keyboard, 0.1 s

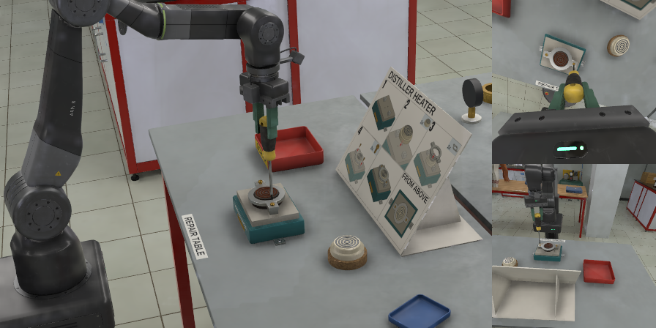R -11 745 1598, -2 100 -1, 62 0 -79, 31. Base. Camera 1007, -3 46 89, 100 7 0

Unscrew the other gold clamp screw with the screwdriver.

> d1 f5 x31
